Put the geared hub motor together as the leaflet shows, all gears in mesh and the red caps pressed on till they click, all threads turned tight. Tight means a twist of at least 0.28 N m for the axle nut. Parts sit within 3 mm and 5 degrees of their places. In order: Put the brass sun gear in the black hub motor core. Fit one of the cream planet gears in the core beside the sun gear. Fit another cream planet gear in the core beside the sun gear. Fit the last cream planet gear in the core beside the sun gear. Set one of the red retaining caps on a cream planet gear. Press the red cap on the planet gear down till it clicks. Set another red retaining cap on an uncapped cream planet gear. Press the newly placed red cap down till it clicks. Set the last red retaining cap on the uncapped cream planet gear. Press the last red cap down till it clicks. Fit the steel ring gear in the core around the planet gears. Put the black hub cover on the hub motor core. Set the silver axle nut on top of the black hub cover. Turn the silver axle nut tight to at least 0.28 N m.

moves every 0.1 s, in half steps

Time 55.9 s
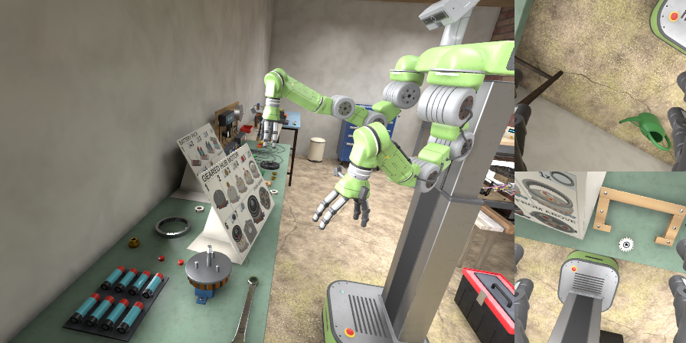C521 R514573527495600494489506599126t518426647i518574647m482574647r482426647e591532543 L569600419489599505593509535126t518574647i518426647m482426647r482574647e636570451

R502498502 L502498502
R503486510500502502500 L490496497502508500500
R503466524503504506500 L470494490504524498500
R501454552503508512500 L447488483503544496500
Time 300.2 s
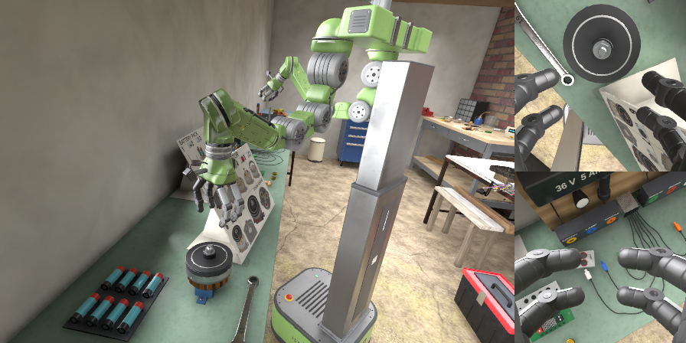C521 R508541651449578536557499582026t518479631i518521630m482521631r482478631e589542595 L482586393500600500426500568070t518543645i518457645m482457645r482543646e527545452

done
